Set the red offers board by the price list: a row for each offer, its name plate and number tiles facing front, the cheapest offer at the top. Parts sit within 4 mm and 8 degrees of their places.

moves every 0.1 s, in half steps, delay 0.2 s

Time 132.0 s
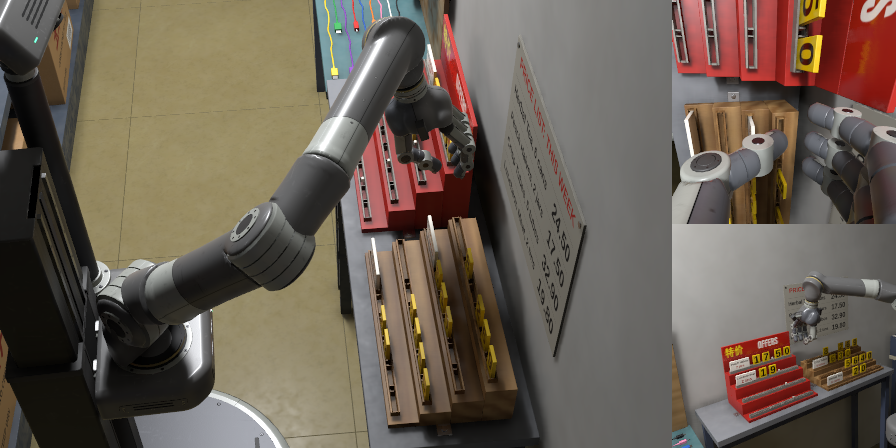C547 R540809567531595504595469509016t500491674i530531678m500531678r470531678e471767479

R524514409e477514446
R522526413e480520447
R518538421e484524449
R513554440497500500500e492528455
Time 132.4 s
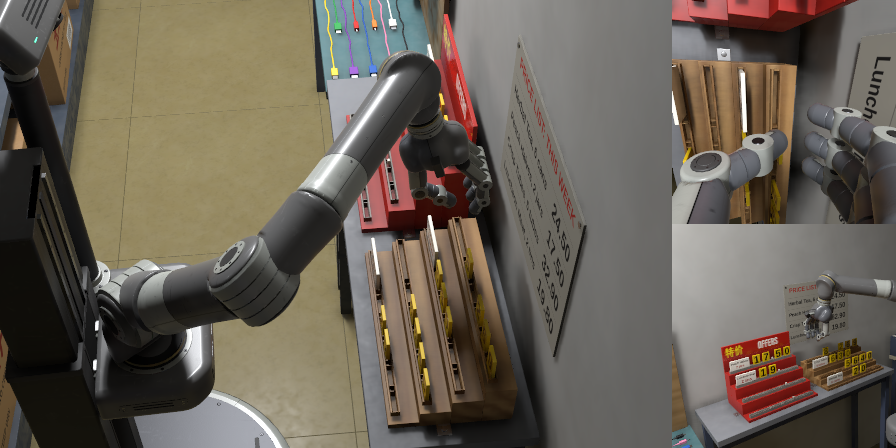C547 R546811547531595504595469509016t500491674i530531678m500531678r470531678e466771466

R511562463e502530465
R505558483
R501548494
R500536500
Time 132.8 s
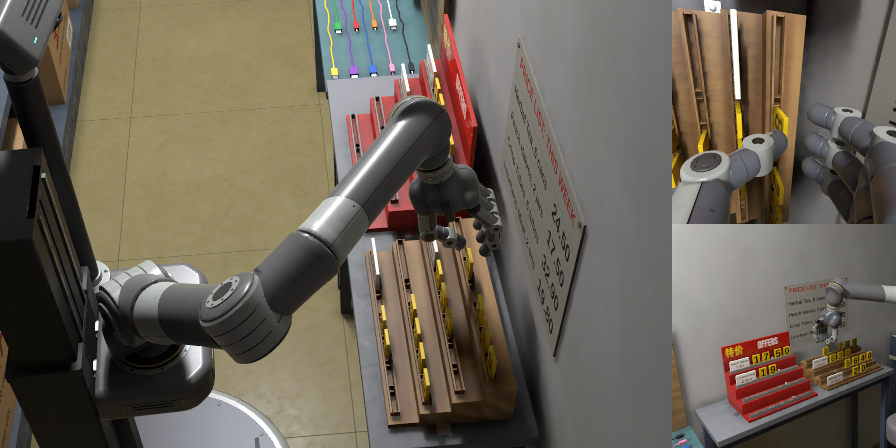C547 R549824535531595503595469509016t500491674i530531678m500531678r470531678e466777458

R500526500
R500514500
R498506501
R500504500
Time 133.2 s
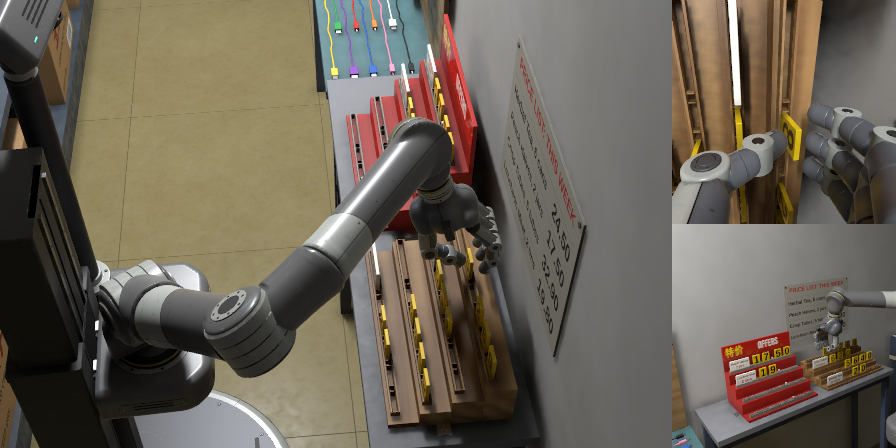C547 R549831535531595503595469509016t500491674i530531678m500531678r470531678e467779457

R500502500
hold
hold
Rt500509495m500497501
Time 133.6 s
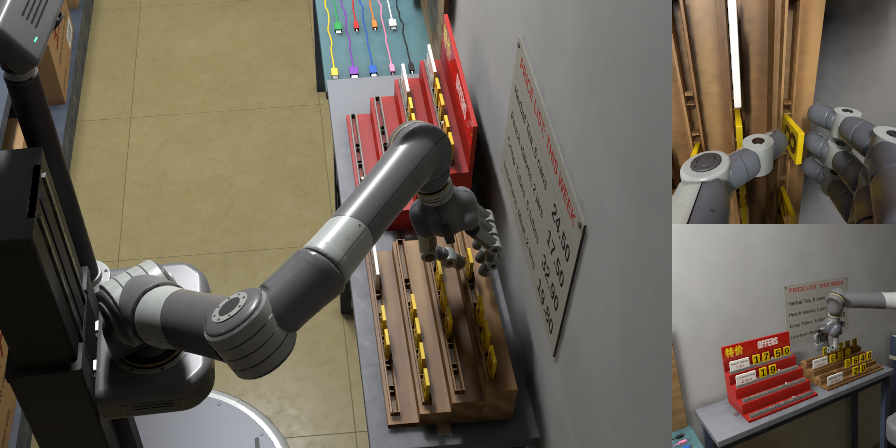C547 R549832535531595503595469509016t500491674i530531678m500531678r470531678e467780457

hold
Rm500497501
Rt500505497m500497501
Rm500496501
Rm500496500
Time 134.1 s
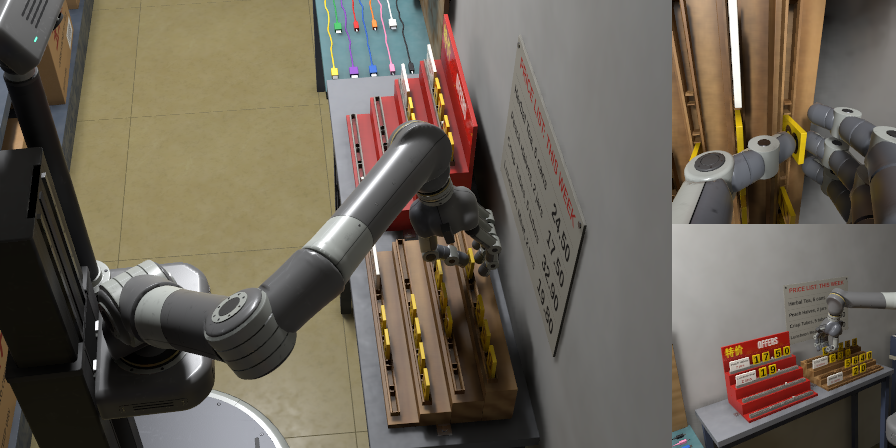C547 R549832535531595503595469509005t500500669i530531678m500528680r470531678e467780457

Rm500495500
Rm500494499
Rt500500501
Rt500499502
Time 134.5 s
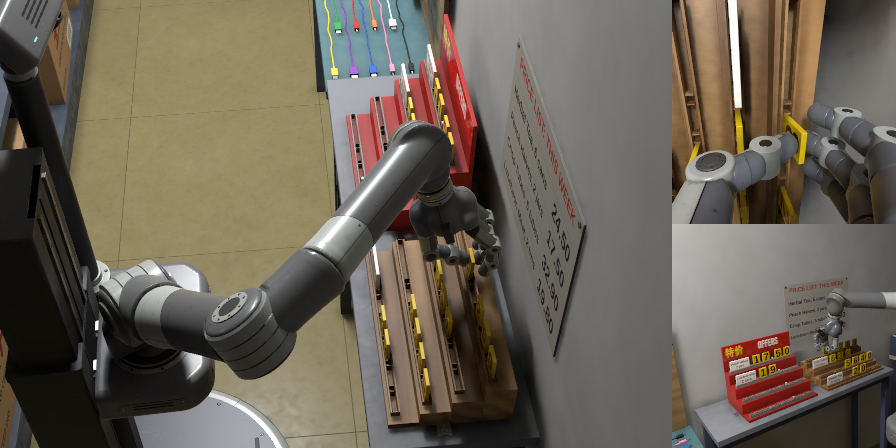C547 R549831535531595503595469509001t500500669i530531678m500525680r470531678e467780457

hold
hold
R500488500
R498474501
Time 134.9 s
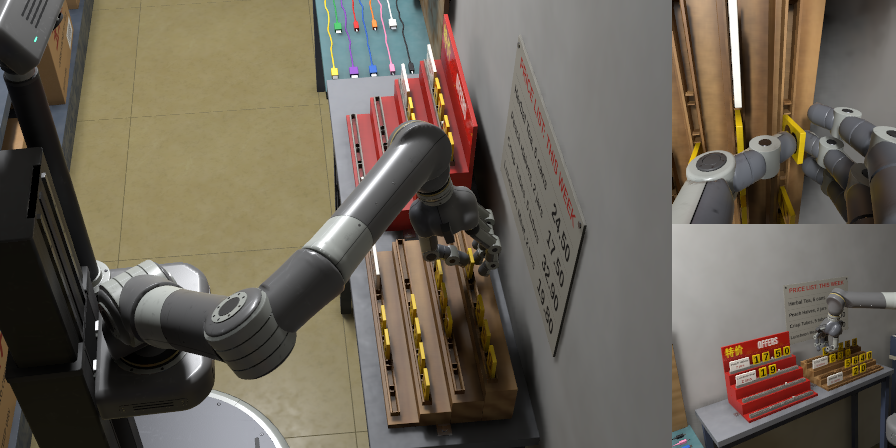C547 R549831535531595503595469509001t500499671i530531678m500524680r470531678e467780456

R498458504e497486513
R497444513e498480520
R492440535
R484442559
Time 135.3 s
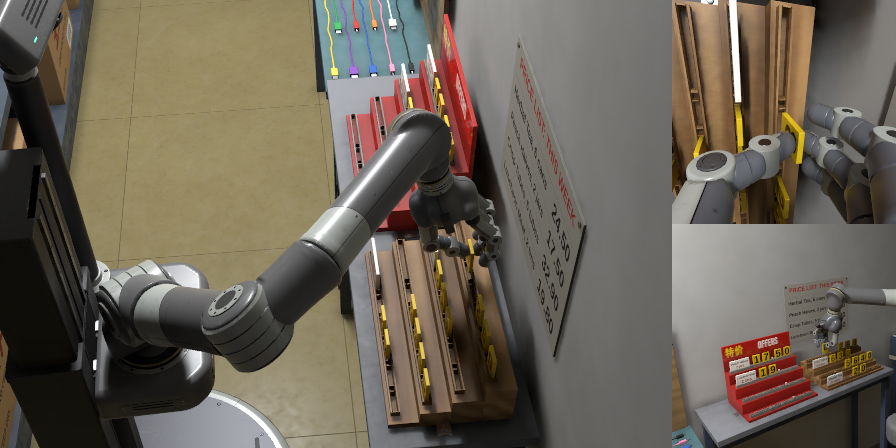C547 R548823536531595503595469509001t500499671i530531678m500523680r470531678e466776459

R478452575
R478464580e516476554
R476472584e520484553
R475478587e518484557
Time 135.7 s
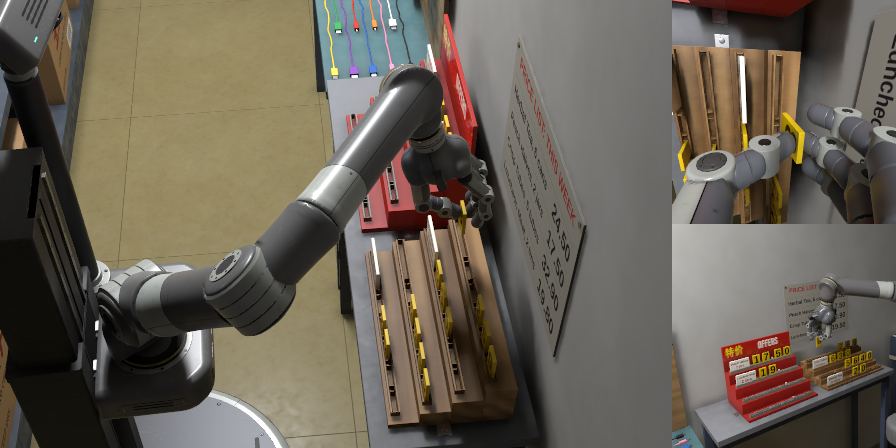C547 R544812551531595503595469509001t500499671i530531678m500523680r470531678e468769471

R475482587e517484559
R475484587502500499500e515484560
R475484587e514488561
R475486587e513490564
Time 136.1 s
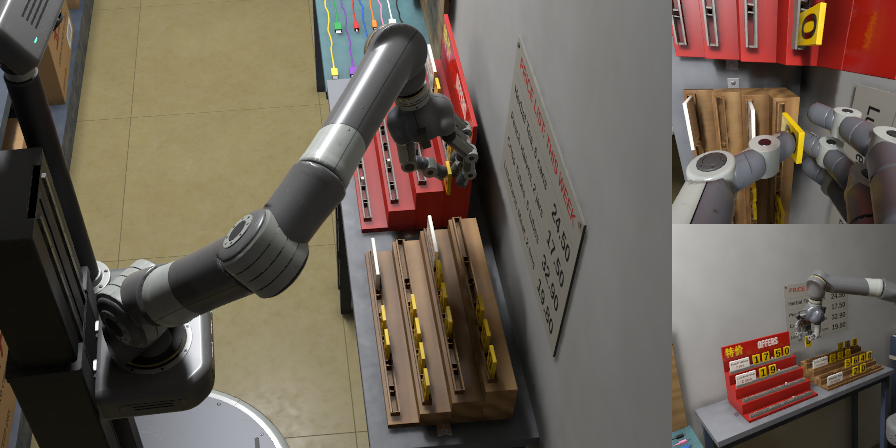C547 R538807571531595503595469509001t500499671i530531678m500523680r470531678e472765485

R474492588e515492565
R474498588e515496565
R476512584e516504561
R478528577e520510553
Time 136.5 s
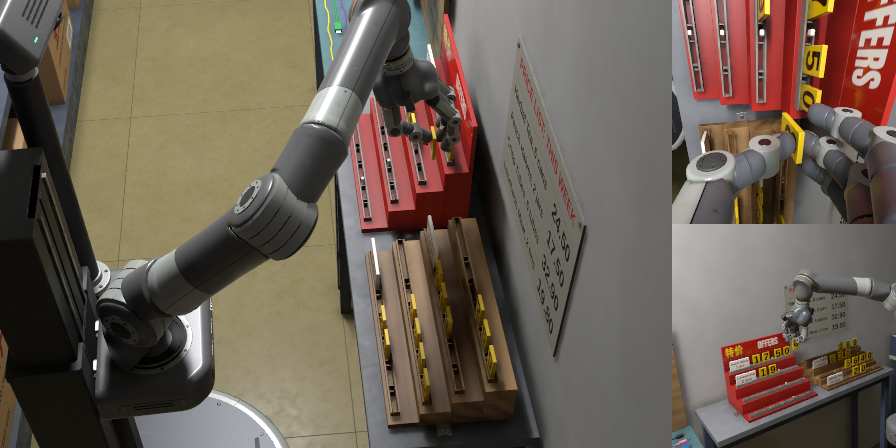C547 R532806591531595503595469509001t500499671i530531678m500523680r470531678e475763500

R484548557e525518531
R491562533e526524510
R497558513502500499500e522524495
R498544504e517520489
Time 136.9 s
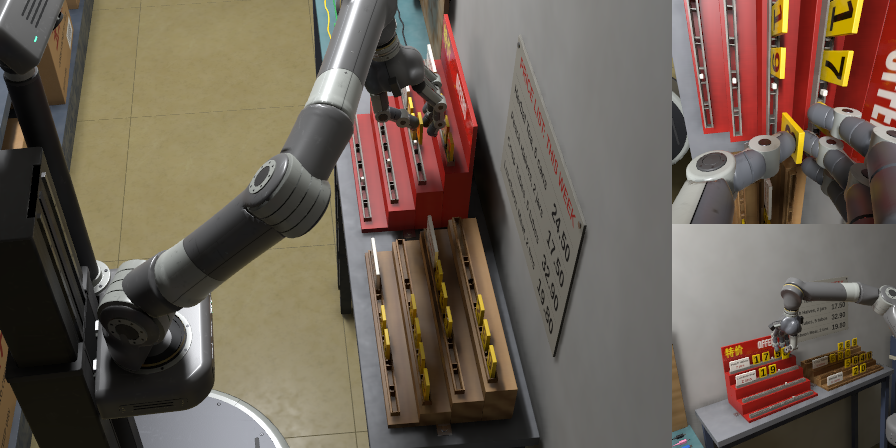C547 R529817604531595502595469509001t500499671i530531678m500523680r470531678e480766509

R497528500
R499516498
hold
R502502499
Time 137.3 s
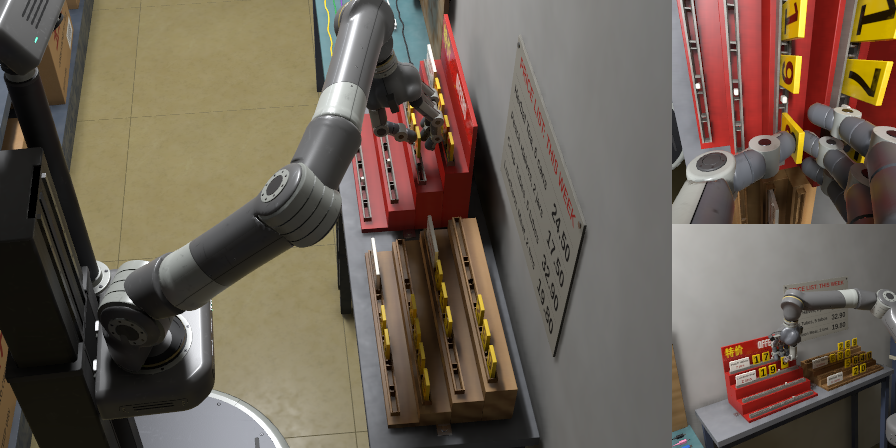C547 R529823604532595503594468509001t500499671i530531678m500523680r470531678e482769507

hold
R500500500
hold
R500508500
R500518500499500498500
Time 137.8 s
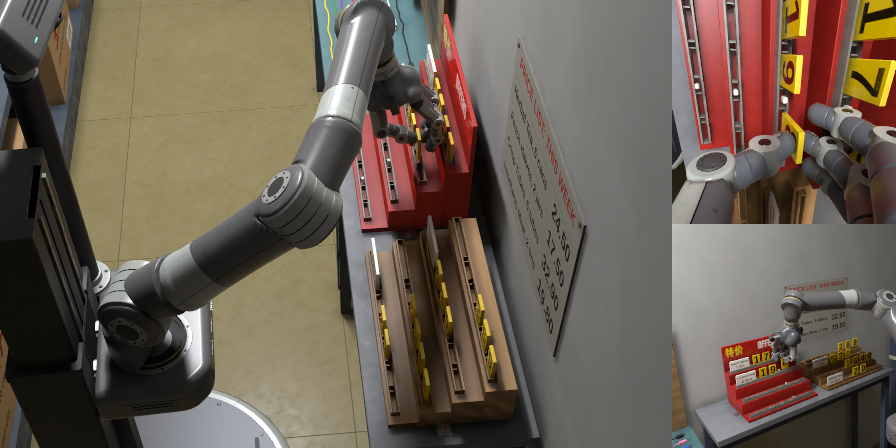C547 R529823604532595503594468509001t500499671i530531678m500523680r470531678e482770507

R500520500
R500518500
hold
hold
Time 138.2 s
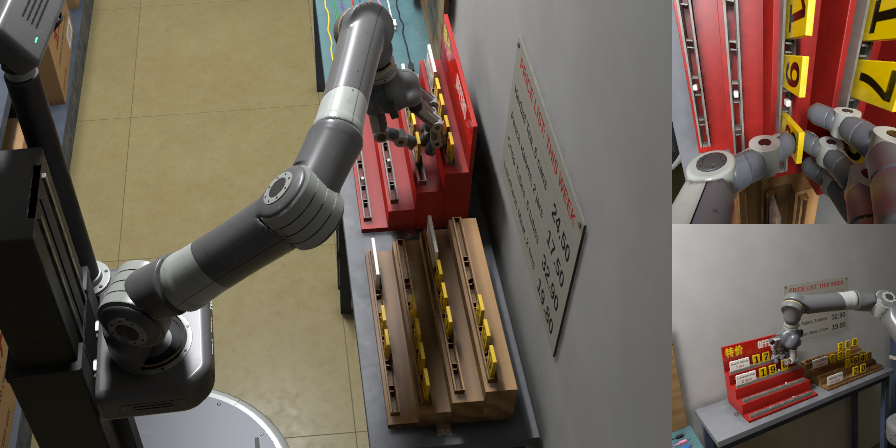C547 R529826604532595502594468509001t500499671i530531678m500523680r470531678e483771507

hold
hold
R500500500t500493504m500505500
Rt500489505m500504500
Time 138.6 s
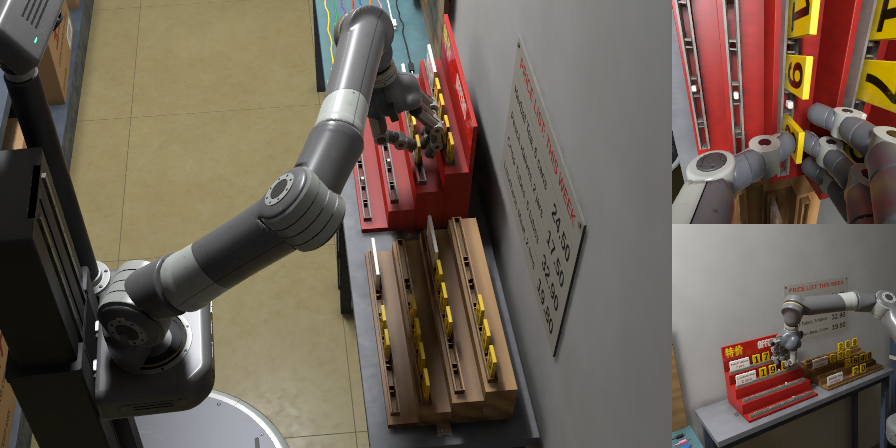C547 R529827604532595503594468509001t500499671i530531678m500523680r470531678e483771507

Rt500488505
Rt500493502m500503499
Rt500499500m500503499
Rt500503499m500503499
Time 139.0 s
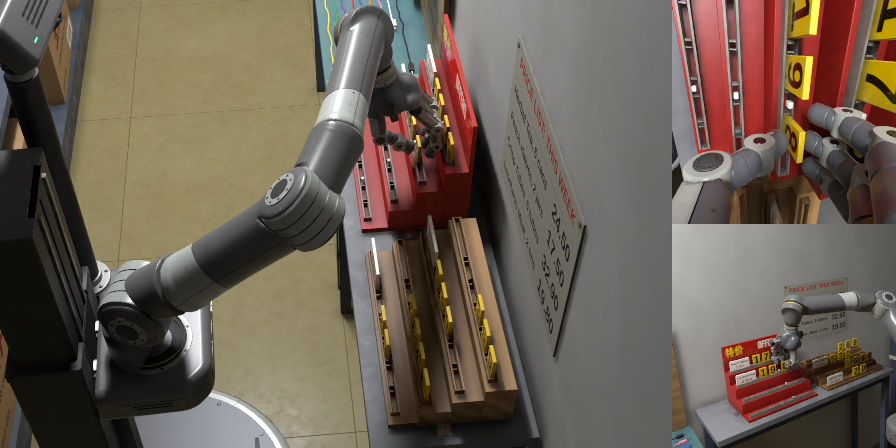C547 R529827604532595503594468509015t500488676i530531678m500527680r470531678e483771507

hold
Rt500503499m500501499
hold
Rt500501499
hold
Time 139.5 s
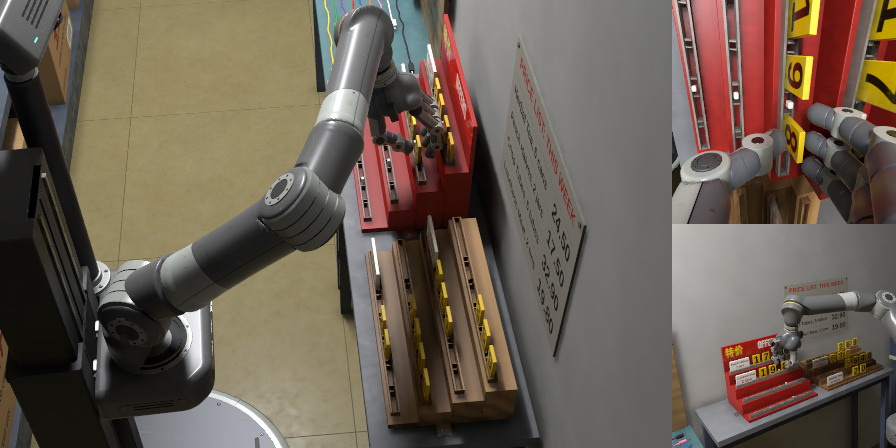C547 R529827604532595503594468509015t500492674i530531678m500530678r470531678e483771507

hold
R500484500
R500468497
R500462482e488488489
R504462463e487490472
R506474438e483492447
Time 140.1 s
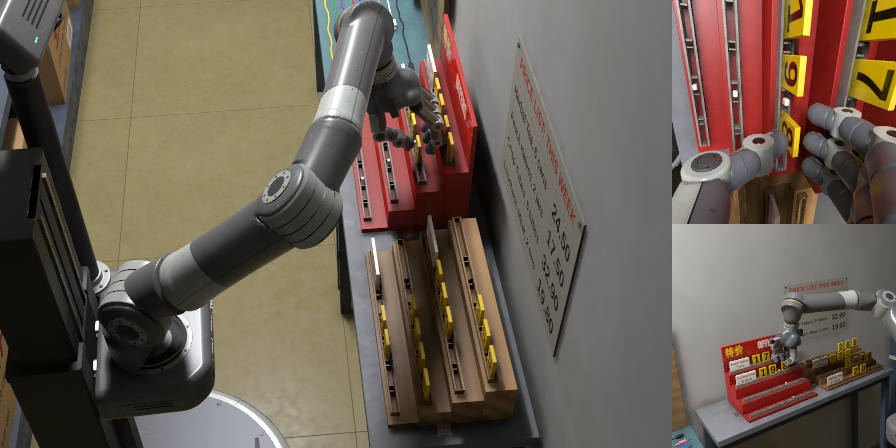C547 R529822603532595502594467509015t500492674i530531678m500530678r470531678e481769506

R507490417e479496427
R510500404e480502418
R510506404500500503500
R508508408
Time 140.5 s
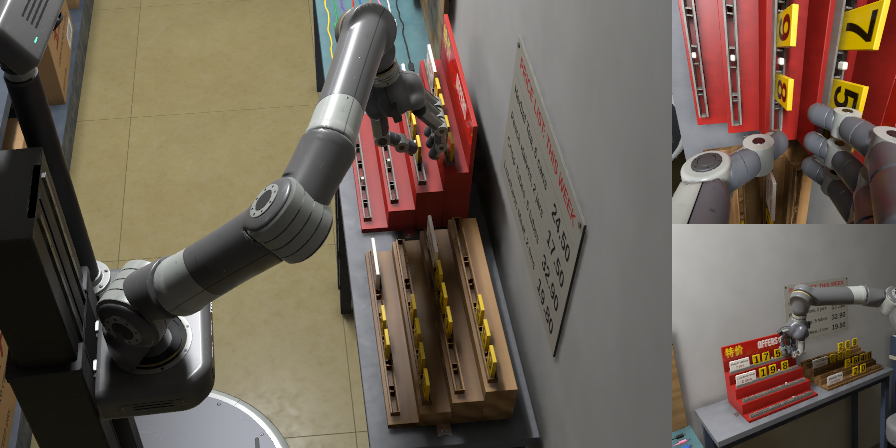C547 R530818588533594503594467509015t500492674i530531678m500530678r470531678e477768491

R508510408e473510426
R509510407e473516429
R509510407e470516432
R509510407e467516434
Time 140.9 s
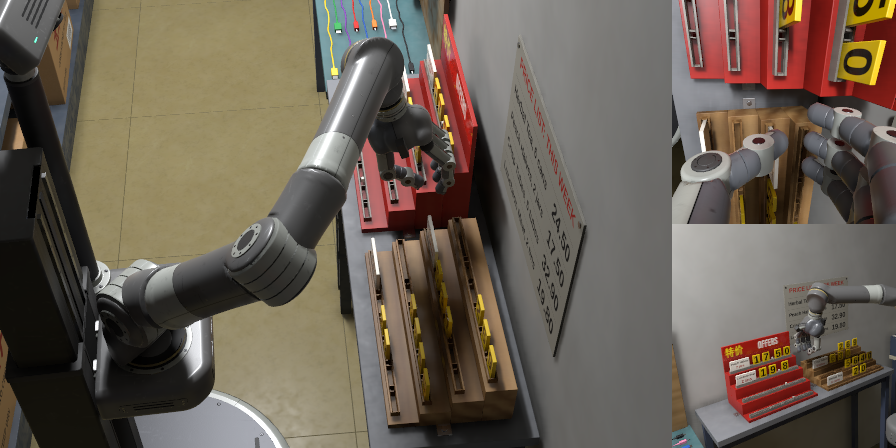C547 R532820568532595503594468509015t500492674i530531678m500530678r470531678e471771473

R509508407e465514438
R508510408e462516441
R508510408e460518445
R511510409e460520448
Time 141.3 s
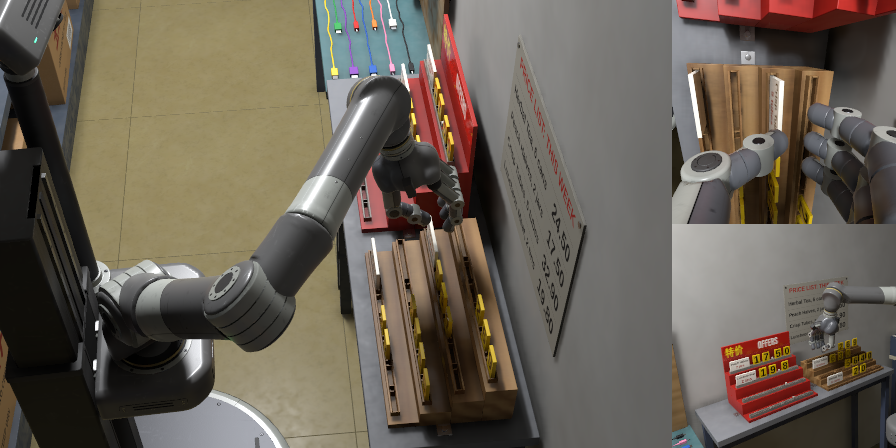C547 R534822547532595503594468509015t500492674i530531678m500530678r470531678e463775458

R509512410e459518453
R508514408500500503500e458518454
R508516408e460520458
R508522418e464522462
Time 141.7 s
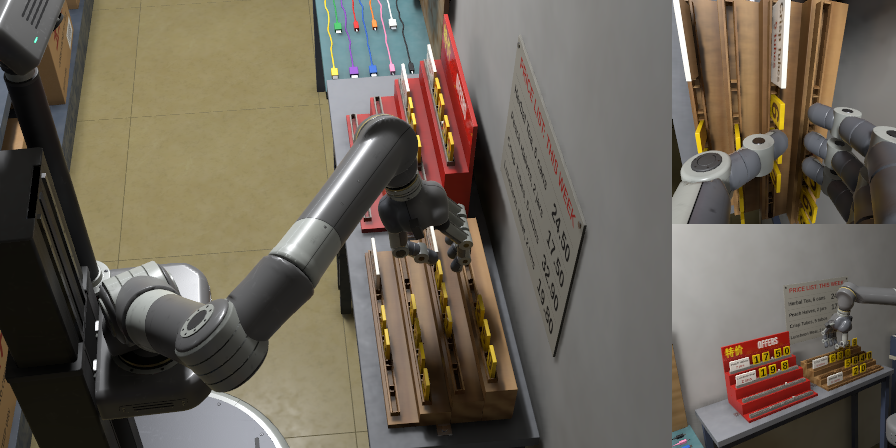C547 R537825524531595504594469509015t500492674i530531678m500530678r470531678e454780446

R507528432e472522469
R504534458e484520477
R502538480e496518485
R501532494e501514492
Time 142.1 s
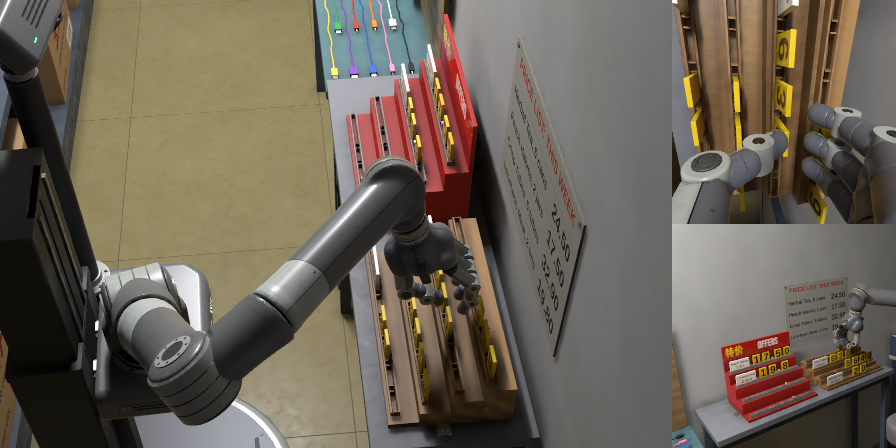C547 R538830509531595504595469509015t500492674i530531678m500530678r470531678e447785439

R500524500e502510496
R500516500e503508497
R500508500
hold
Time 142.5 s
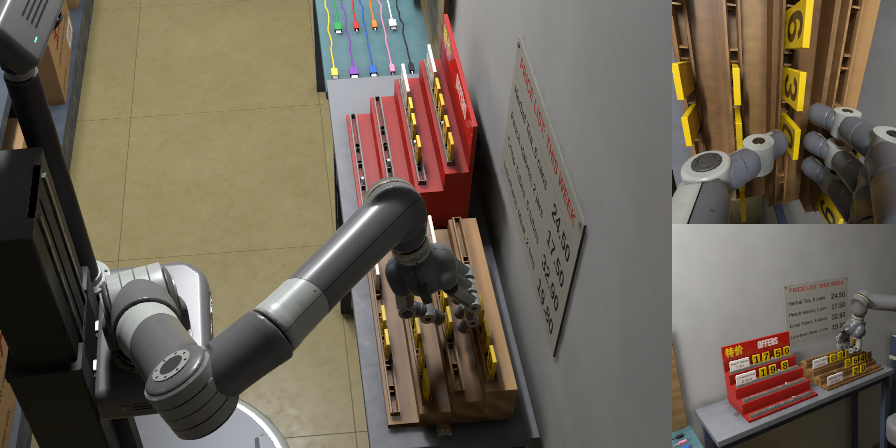C547 R538837508531595503595469509015t500492674i530531678m500530678r470531678e448788437

hold
R500500500
hold
Rt500509495m500496501
Rm500497501
Rm500497501
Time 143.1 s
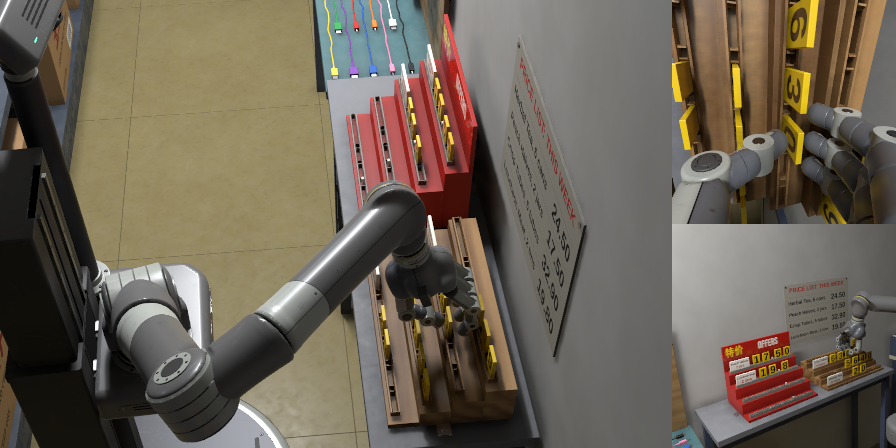C547 R538838508531595503595469509013t500493673i530531678m500530679r470531678e448788437

Rm500497501
Rm500496501
Rt500501499m500496500
Rm500495499
Rm500494499
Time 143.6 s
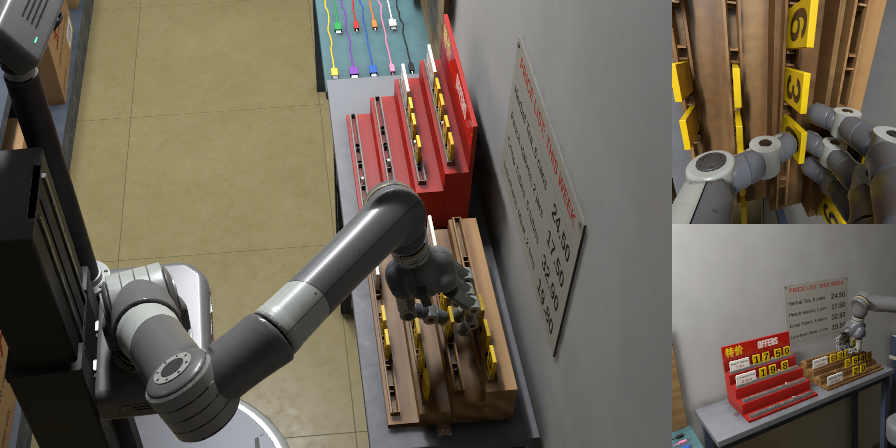C547 R538838508531595503595469509002t500500669i530531678m500526680r470531678e448788437

Rt500501500
Rt500501501
hold
Rt500501501
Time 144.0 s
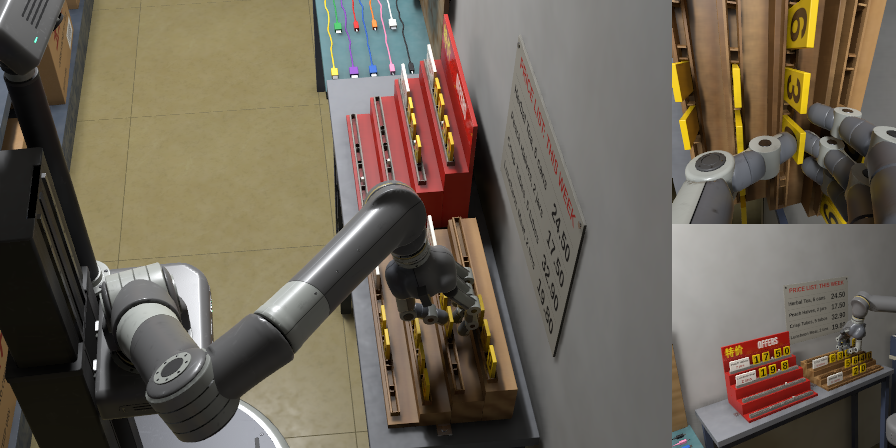C547 R538837508531595503595469509001t500500670i530531678m500523680r470531678e448788437

hold
R500500500
R500490500
R500476500
R500458500
R500442503
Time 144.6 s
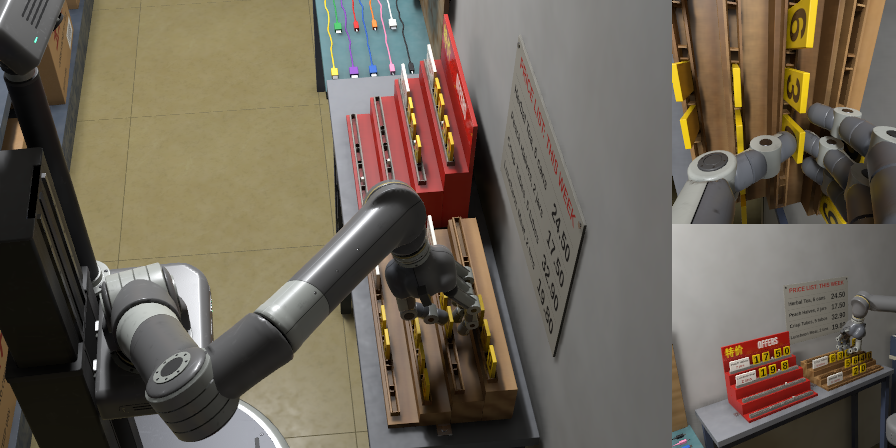C547 R538835508531595503595469509001t500500671i530531678m500524680r470531678e447787438

R499426521e503462529
R497420544e514458540
R493436570e525458547
R491456590e535464552
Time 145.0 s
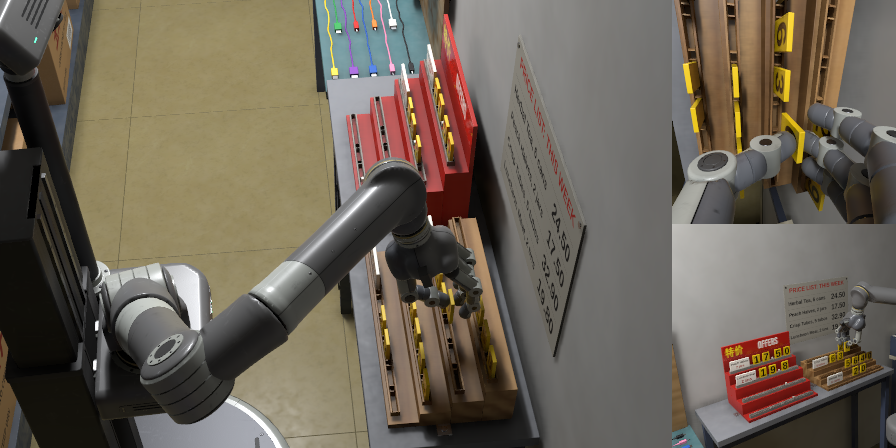C547 R538820513531595503595469509001t500499671i530531678m500524680r470531678e448779444

R491476600e541472554
R491488603e543476556
R489494604e544480557
R489498604e545484559
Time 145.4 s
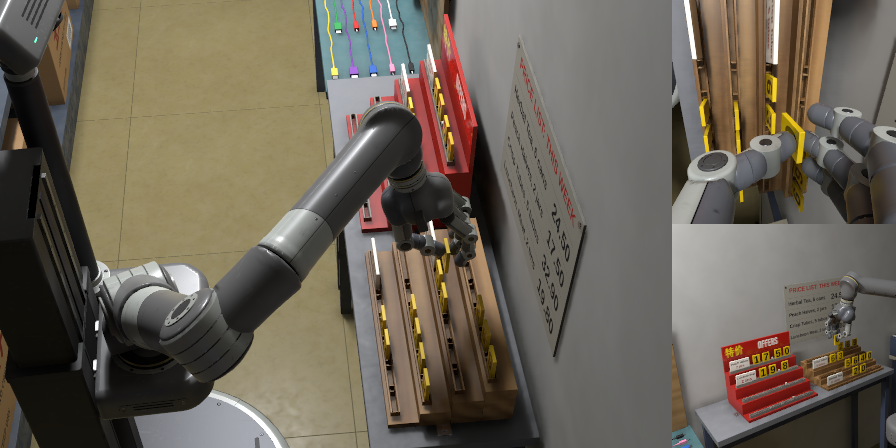C547 R536813531530595503595469509001t500499671i530531678m500524680r470531678e456771456

R489500604e543486563
R489502604e540486565
R489500604e538488569
R491502603e537490573
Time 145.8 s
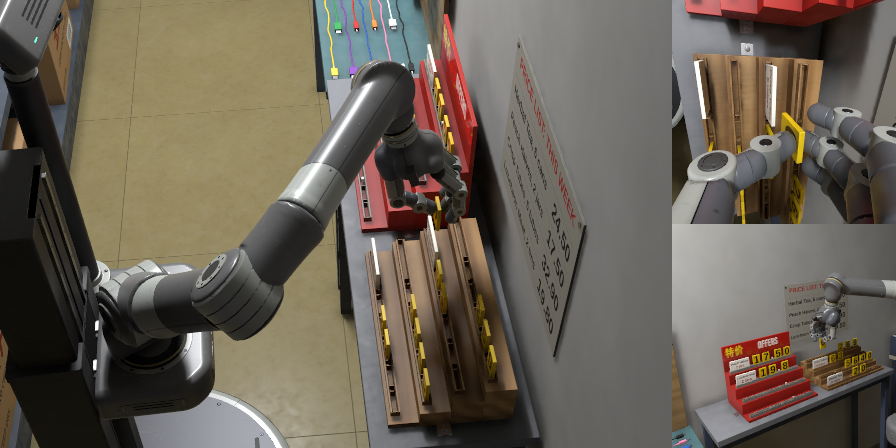C547 R533813557530595502595470509001t500499671i530531678m500524680r470531678e466767471

R491506603500500497500e535494575
R490512601e535498575
R491520590e532504564
R493528573
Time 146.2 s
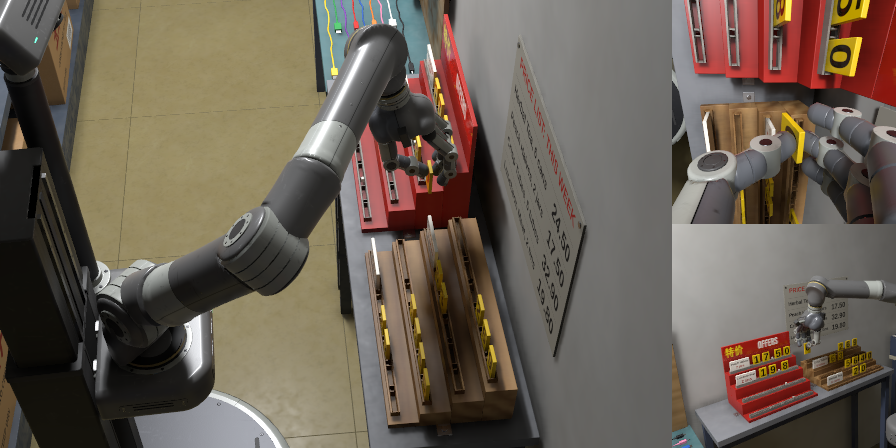C547 R531814578531595502595469509001t500499671i530531678m500524680r470531678e474765489

R497532547
R499532524
R501524507
R498516501
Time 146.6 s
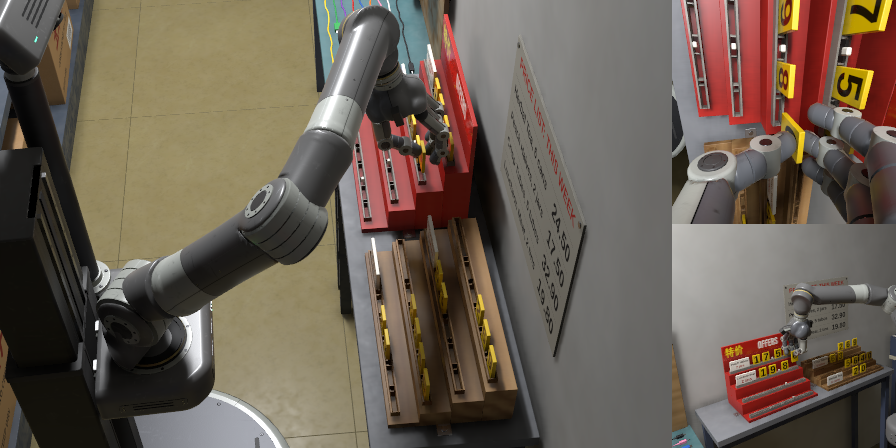C547 R530820592531595502595469509001t500499671i530531678m500524680r470531678e478767497

R499508498
hold
hold
hold
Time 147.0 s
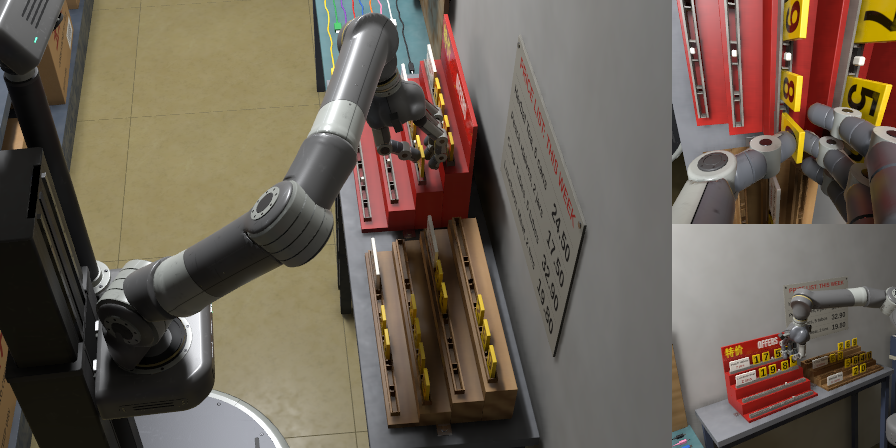C547 R530823592532595502594468509001t500499671i530531678m500524680r470531678e479768497

R500506500
R500514500
R500518500
R500518500
